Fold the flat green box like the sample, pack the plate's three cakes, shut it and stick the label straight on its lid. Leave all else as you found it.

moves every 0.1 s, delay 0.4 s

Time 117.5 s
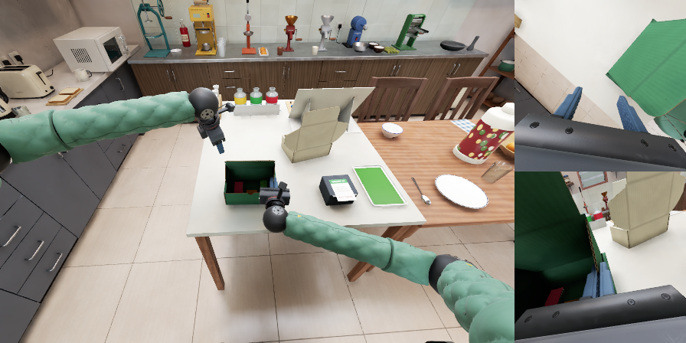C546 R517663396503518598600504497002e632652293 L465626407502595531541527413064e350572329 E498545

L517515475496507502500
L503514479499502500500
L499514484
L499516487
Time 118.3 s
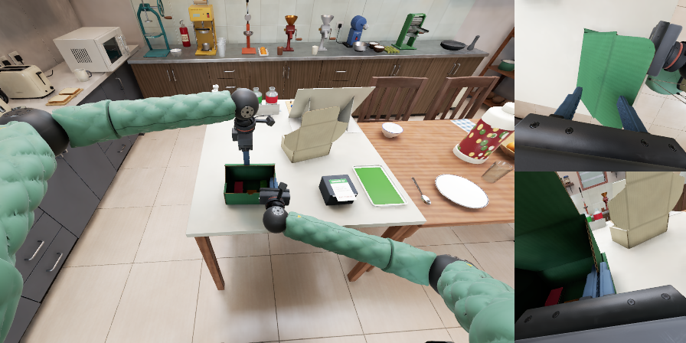C546 R517663395503517598600504496002e631652293 L490632395500600509501509400063e372571345 E498545

L498517503505500500500
L499515506505500500500
L499514508
L499512509
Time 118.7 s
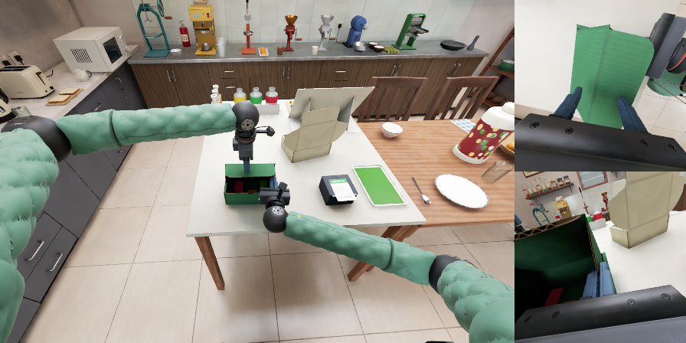C546 R516663396503517598600504497002e631652293 L490640393500599511501511401064e372576344 E498545

L499509508501499500475e505503502
L499507505
L499504501
hold
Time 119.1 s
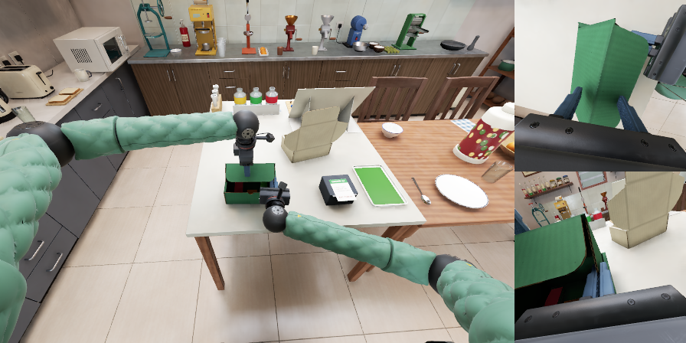C546 R517663396503518598600504496002e631652293 L490646395500599515500515401064e372579344 E498545

hold
R499498499
hold
hold
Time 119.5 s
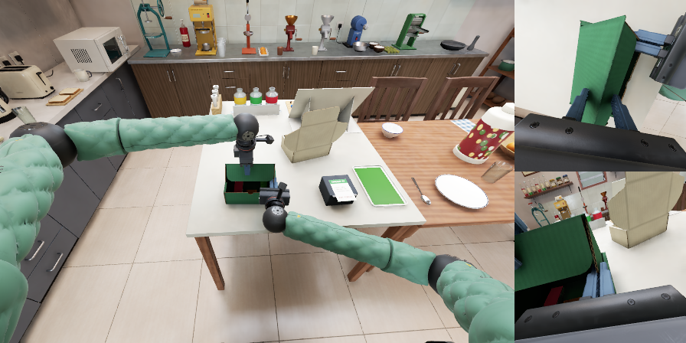C546 R516663395503518598600504496002e631652293 L490649396500599515501515401041e373580344 E498545

R499498499501500500518
hold
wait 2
R500497491
R501493475e505501494
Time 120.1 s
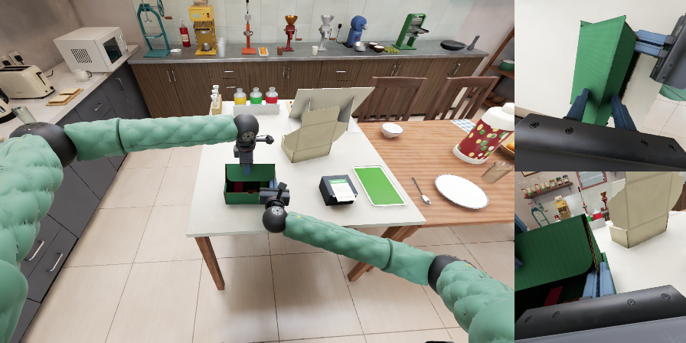C546 R516663395504518598600504496005e631652293 L490649396500599515501515401041e373580344 E498545

R505490464500499500500e513498489 L499501498502500500500
R515490466499498499500e521492486 L500505495505500500500
R527492477498497498500e531483485 L500508492508500500500
R541494492498496497500e542470487 L500510490510500500500
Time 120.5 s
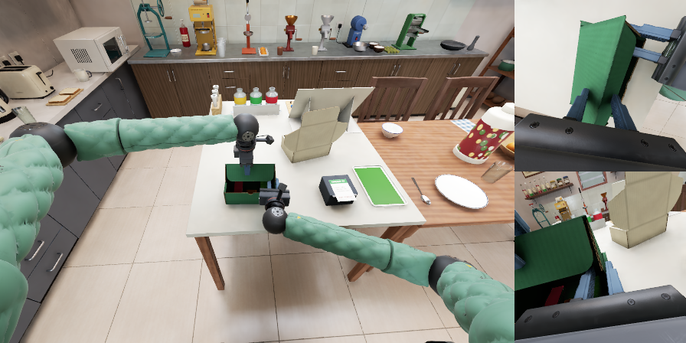C546 R516663393503517598600504496020e631652292 L490649396500599516501516401041e373580344 E498545

R547486500498496496510e547461490 L499512490512500500500
R544466500500496493500e545456494 L499514490512500500500
R537458493502494488500e541454494 L499513491512499500500
R539470487505490480500e545448486 L498513491511500500500
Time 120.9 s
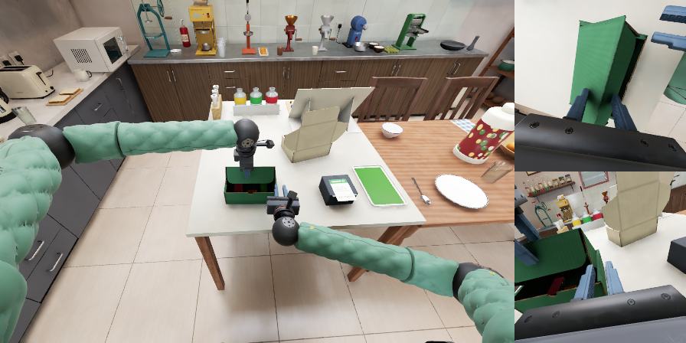C546 R524659382500519598600502499020e640649286 L490651395500597523501523403041e372581343 E498545

R539488483506488474500e545447479 L498511493510500500500
R540496481507486471500 L499511494508500500500
R539498481507486471500 L499509494504499500517
R540498481507486470500 L499507491499500500500
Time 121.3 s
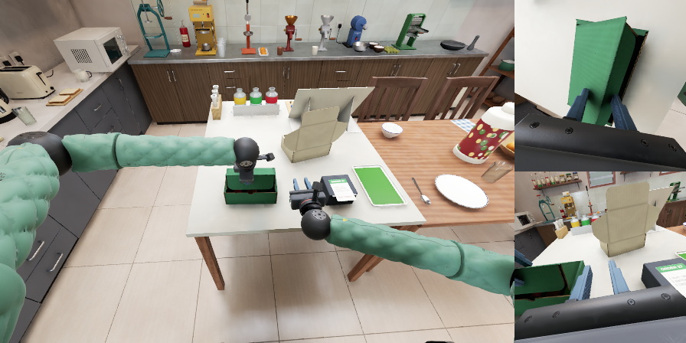C546 R542647380495519598599489507030e659631282 L490657391499592540501540408041e369584341 E498545

R539498481506487471500 L499505490492500499500
R538498481506487471500 L499503492484500499500
R538499481506486471500 L499504493480500500500
R539500481507486472500 L499507494480500500500
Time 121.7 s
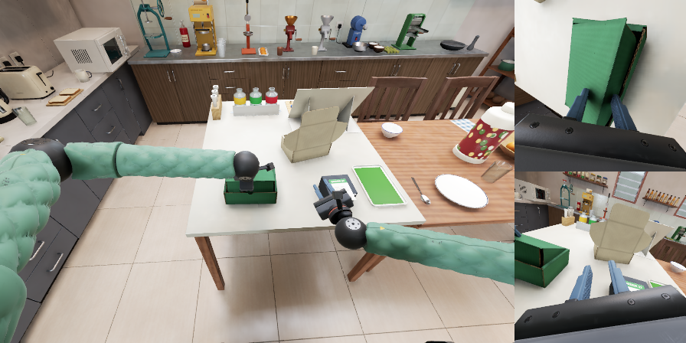C545 R559646373482514597583449523030e677608270 L490661389499588547501548412051e368588340 E498545

R541500481507486471500 L499510494481500499500
R539501481506487472500 L499510495483500499500e510504505
R536510482506487473500 L498510496485500500500
R529529485505489478500 L499509498489500500500
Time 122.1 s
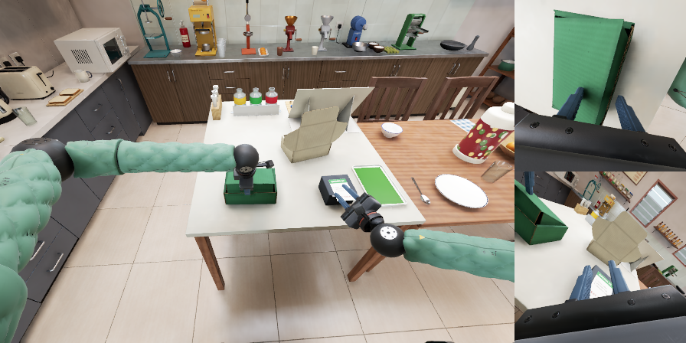C545 R575646365470516594549418530030e688586257 L490663386499596527501527404058e369588340 E498545

R519540495503493485500 L499507499492500500500
R507537512501497493500 L499505499495500500500
R499525521
R497515518
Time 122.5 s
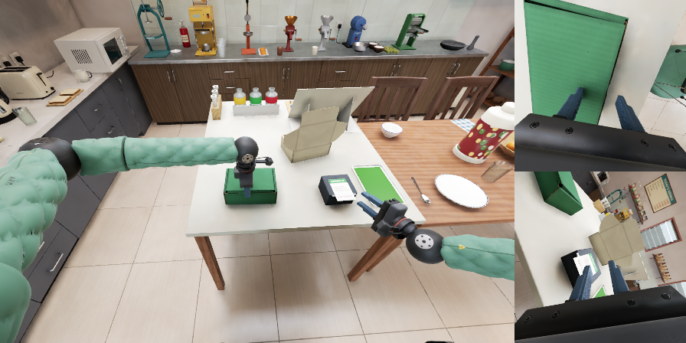C545 R591649358460522589508404527030e693566244 L489667385500600505501505400058e371589342 E498545

R498507509 L496490501500500500460
R498502504 L491471505500500500460
L481462513500500500460
L467472524501500500460
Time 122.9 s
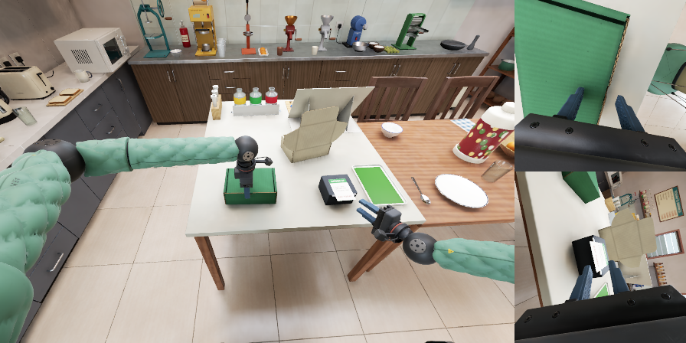C545 R594663363458524587498403526030e691572247 L489669384500600499501499400058e372590342 E498545

L456486532501499500473e481488491
R499499500 L451491536e482488491
L452491536
L454492534501500500500
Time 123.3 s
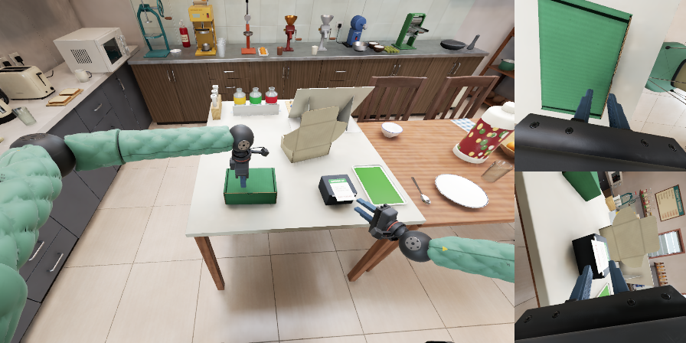C545 R594665365458524587498403526030e691575248 L484659388500600499501499400018e369585341 E498545

L462492528
L478495514
hold
hold
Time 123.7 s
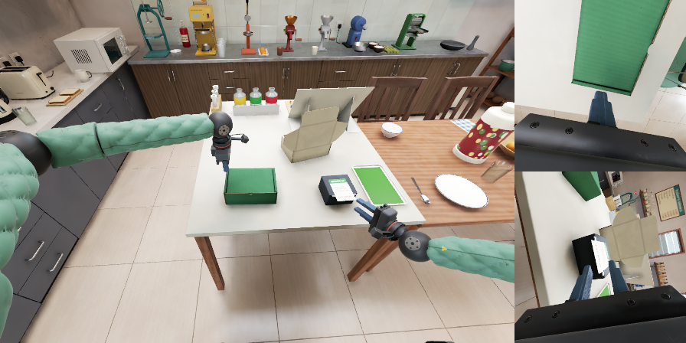C545 R594665365458524587498403526030e691575249 L465655403500600499501499400000e361580337 E498545

hold
hold
hold
R498497499 L498500499
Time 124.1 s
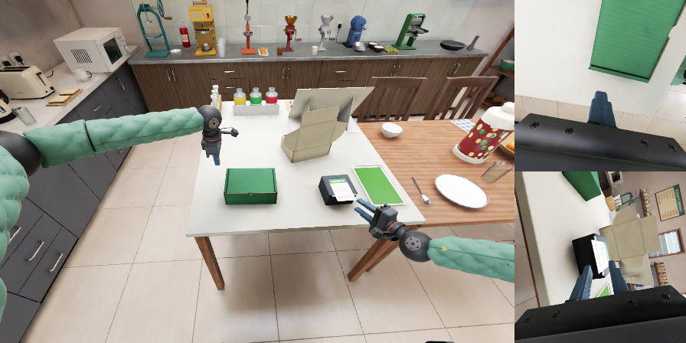C545 R594665365458524587498403526030e691575248 L458654409500600500501500400000e357579334 E498545

hold
hold
R499499499
hold
hold
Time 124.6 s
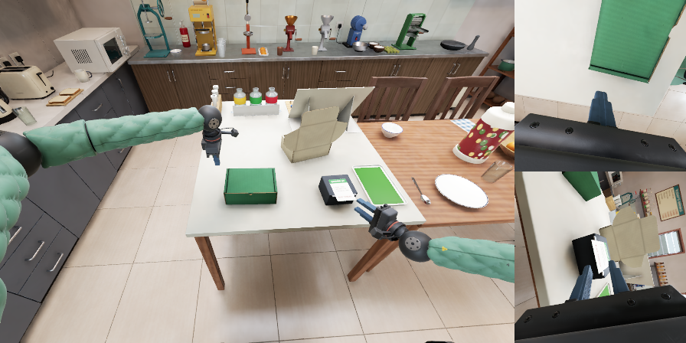C545 R594665365458524587498403526030e691575248 L458654409500600500501500400000e357579334 E498545

R496500505
R493502512
R491503517e495517515
R490503517e494517517
R490503517e494517516
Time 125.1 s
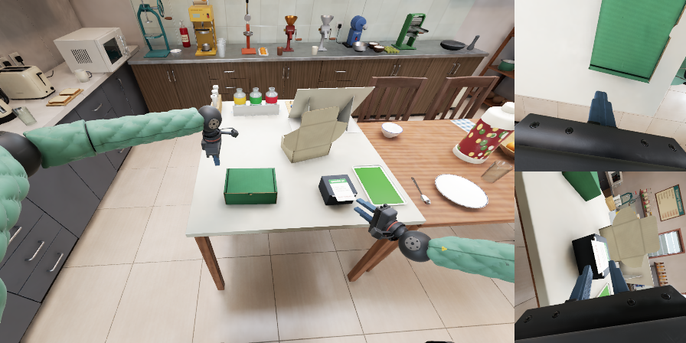C545 R594665365458524587498403526030e691575249 L458654409500600500501500400000e357579334 E498545

R490504515e494517515
R494501509
R497499503
hold
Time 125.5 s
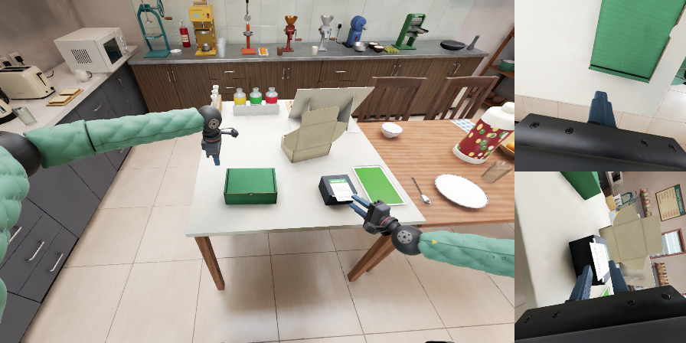C545 R591667371458524588498403526030e690580253 L458654409500600500502500400000e357579334 E498545

R499498499500499500470
hold
hold
hold
